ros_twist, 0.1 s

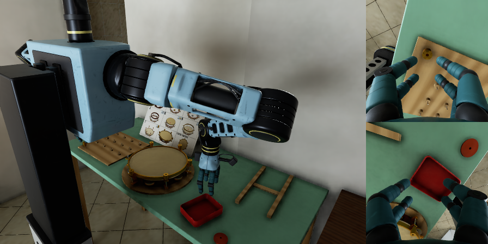R 323 -241 113, 0 0 -100, -92 -39 0, 56, tips 19 -36 131, 19 36 131, -19 35 131, -19 -36 131. L 261 542 60, 0 0 -100, 92 40 0, 32, tips 19 24 131, 19 -24 131, -19 -23 131, -19 23 131. Base. Camera -268 -658 651, 68 62 -38, 67 -74 0

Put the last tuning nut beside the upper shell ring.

right_twist: {linear: {x: 0.000, y: 0.000, z: 0.000}, angular: {x: 0.00, y: 0.00, z: 0.00}}
right_gripper: {position: 0.055}
right_thumb: {thumb_x: 0.000, thumb_y: 0.000, thumb_z: 0.000}
right_index: {index_x: 0.000, index_y: 0.000, index_z: 0.000}
right_middle: {middle_x: 0.000, middle_y: 0.000, middle_z: 0.000}
right_ring: {ring_x: 0.000, ring_y: 0.000, ring_z: 0.000}
left_twist: {linear: {x: 0.012, y: 0.011, z: -0.068}, angular: {x: 0.00, y: 0.01, z: 0.61}}
left_gripper: {position: 0.032}
left_thumb: {thumb_x: 0.000, thumb_y: 0.000, thumb_z: 0.000}
left_index: {index_x: 0.000, index_y: 0.000, index_z: 0.000}
left_middle: {middle_x: 0.000, middle_y: 0.000, middle_z: 0.000}
left_ring: {ring_x: 0.000, ring_y: 0.000, ring_z: 0.000}
cmd_vel: {linear: {x: 0.000, y: 0.000}, angular: {z: 0.00}}
